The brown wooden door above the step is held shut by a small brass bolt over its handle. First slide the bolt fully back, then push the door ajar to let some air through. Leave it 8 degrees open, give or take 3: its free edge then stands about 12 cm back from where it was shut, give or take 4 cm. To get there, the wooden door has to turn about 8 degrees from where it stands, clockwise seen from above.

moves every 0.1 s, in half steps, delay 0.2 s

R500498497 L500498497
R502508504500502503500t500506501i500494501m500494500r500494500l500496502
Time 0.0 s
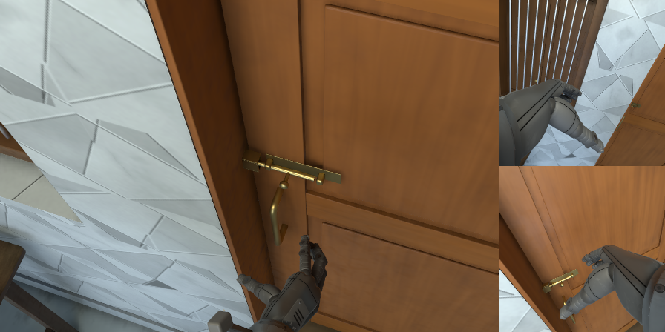C562 R490717326468555577589490544081t513490603i518589604m503590605r489590602l476588586e519733226 L342711299586548518511517402081t513510603i518411604m503411605r489410602l476412586e281751225

R504524514498506509500t500511501i500489501m500488500r500488500l500491504
R506544527495510514500t500511501i500487501m500488500r500488500
R508560539493512520500t500512500i500489500m500488500r500489500l500495502
R510576552490516523500t500505500i500498500m500499500r500495500l501495502
R510586560489518528500t501520499i500492500m500495500r500495500l501494502
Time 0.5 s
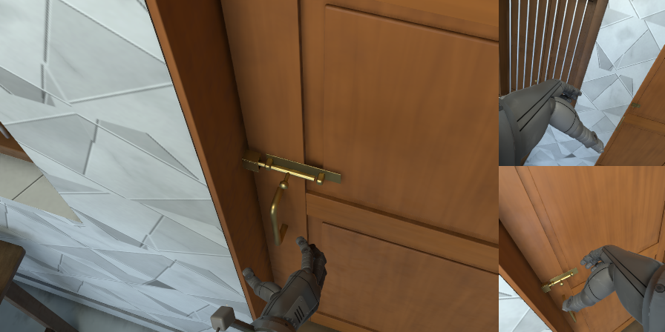C562 R491721329468555577591495541063t513501605i518576606m503577605r490577602l476580590e519733228 L342710299586548518511517402081t513510603i518411604m503411605r489410602l476412586e281751225

R509592567487520529500t500503500i500497500
R509594570488520532500t500512499i500493500m500494500
R508592575488522532500t500494500i500501500m500498500e501482568 L501500496
R508590577488522532500e495476571
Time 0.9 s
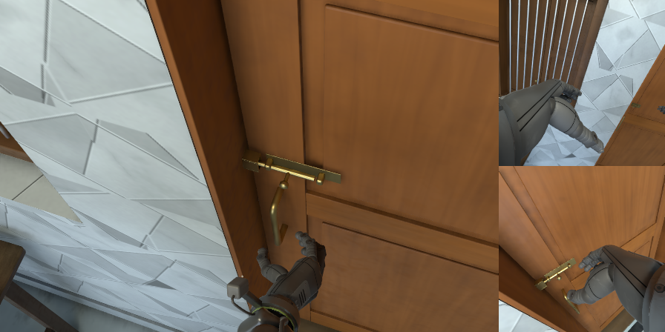C562 R492733337467555577594509534044t513514605i518569606m503572605r490572602l477574592e520732234 L342710299586548518511517402081t513510603i518411604m503411605r489410602l476412586e281751225

R507580576487520529500t500493500m500501500e496484577
R502570572489518528500
R502552564491516522500
R499536552494512519500
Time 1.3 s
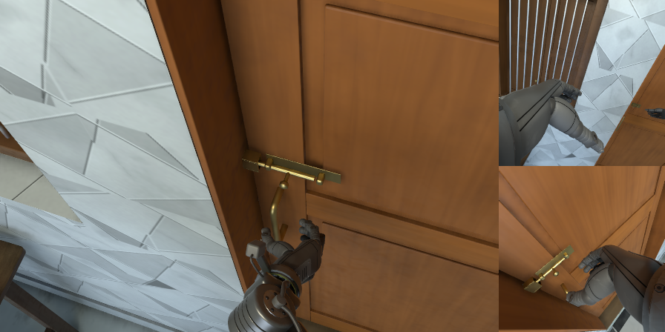C562 R493748352466555577593529521049t513509605i518570606m503570605r490571602l477573592e521730249 L342711299586548518511517402081t513510603i518411604m503411605r489410602l476412586e281751225

R500522535496508513500
R500510518
hold
R499500499500502500500
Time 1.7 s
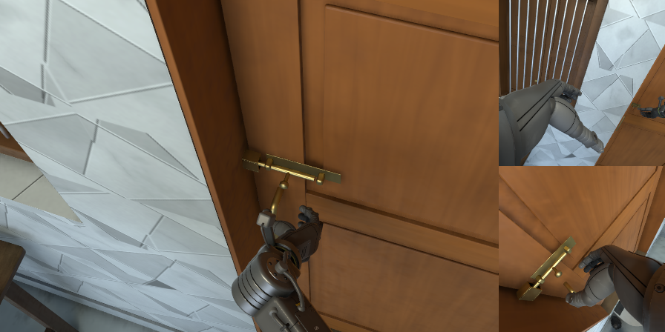C562 R493755360465554577591539513050t513508604i518570606m503571605r490571602l477573592e521732257 L342711299586548518511517402081t513510603i518411604m503411605r489410602l476412586e281751225

R498498496
hold
Rt500501500m500499500
R499500507500502497500t500505500i500496500m500495500r500495500l500495500
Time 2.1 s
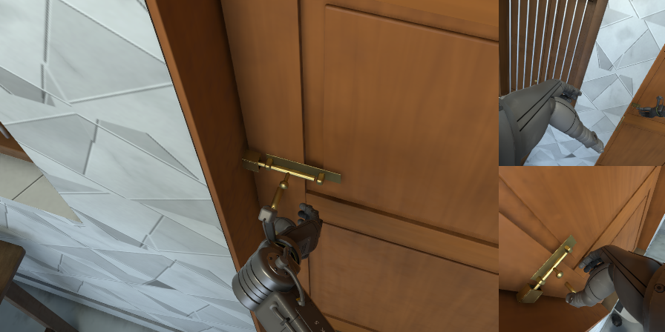C562 R493755361466554577591540512050t513508604i518570606m503571605r490571602l477573592e521732258 L342711299586548518511517402081t513510603i518411604m503411605r489410602l476412586e281751225

R498502520500506494500e492492530
R499506537497510492500t500505500i500496500m500495500r500495500l499496500e481480548
R498510550495514490500t500504500i500494500m500495500r500495500l499496500e471468560
R497512554497512492500t500504500m500495500r500495500l500495500e466462558
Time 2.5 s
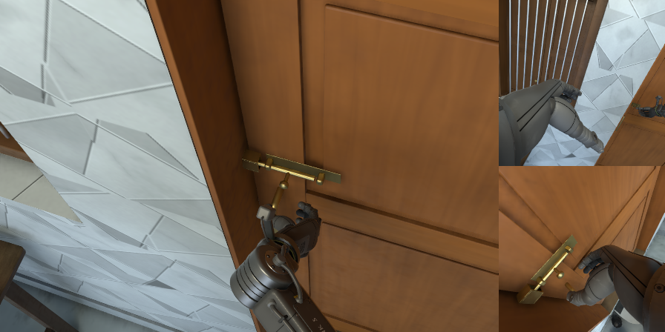C562 R493755363468555577592538511042t513512604i518567606m503566605r490567602l477568592e520731262 L342711299586548518511517402081t513510603i518411604m503411605r489410602l476412586e281751225

R496510550498510493500t500504500i500494500m500495500r500495500l500495500e469470553
R496506540t500504500i500493500m500495500r500495500l500495500e477482541
R499504528t500504500i500493500m500495500r500495500l500495500
R499502516t500504500i500493500m500495500r500495500l500495500
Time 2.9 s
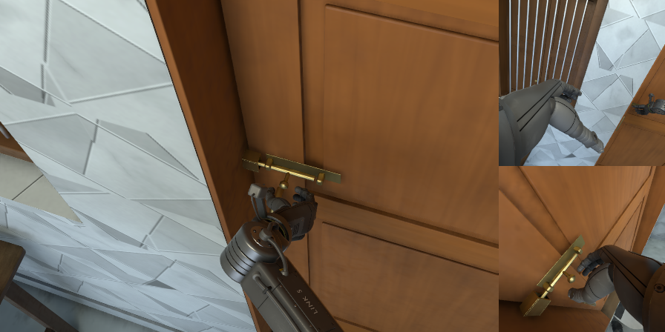C562 R493757371475558578594534504032t513516604i518561606m503561605r490562602l477563592e516727269 L342711299586548518511517402081t513510603i518411604m503411605r489410602l476412586e281751225

Rt500504500i500493500m500495500r500495500l500495500
Rt499504500i500493500m500495500r500495500l500495500
Rt499505500i500495499m500495500r500494500l500495500
R500498497t500505500m500494500r500494500l500495500
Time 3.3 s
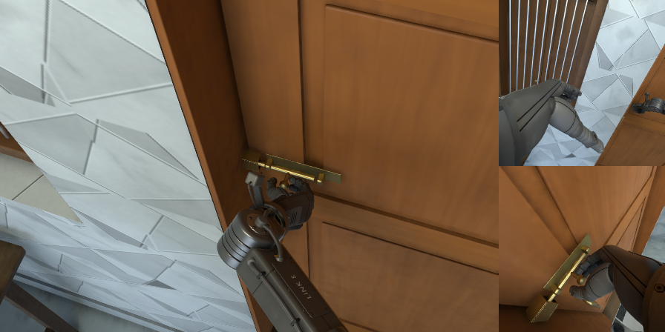C562 R493758375477558578594533503020t513521605i518552606m503555605r490555602l477557592e514726272 L342711299586548518511517402081t513510603i518411604m503411605r489410602l476412586e281751224

R503498497t500505500l500495500
R508498494t500505500
R516498491t501507498i500496499m500498499r500496500l500496500
R526498486t502519493i499490497m500496498r500495500l500494500
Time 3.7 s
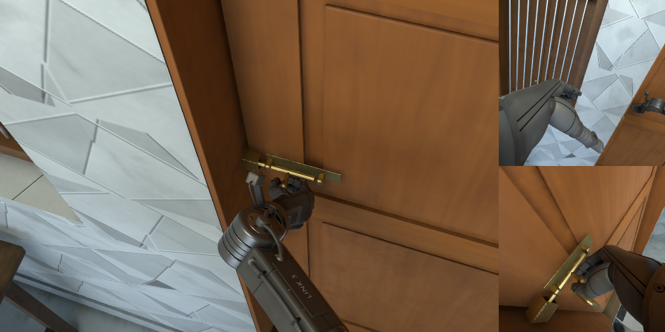C562 R494758375477558578594533503010t512526605i518549605m503548606r490548602l476550592e514726272 L342711299586548518511517402081t513510603i518411604m503411605r489410602l476412586e281751225

R537498482t503523490i499490496m500495497
R546498479t503526490
R551498476t502526489i500492496 L508496494
R551496476t502527488i500489495m500498499 L511496494
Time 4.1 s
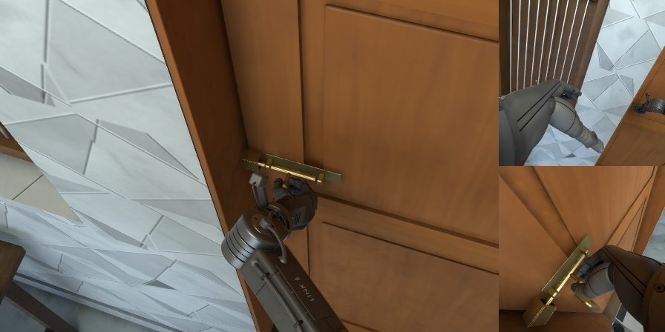C562 R496758374477558578594533503005t513526605i517545605m503543603r490543602l476544592e516727269 L340711299586547518511517402081t513510603i518411604m503411605r489410602l476412586e281751224

R544496481t502528487i500488495e510508480
R532496486t502525489e509512490 L505498497
Rt502525489i499489495
Rt502524490i499491496m500501500
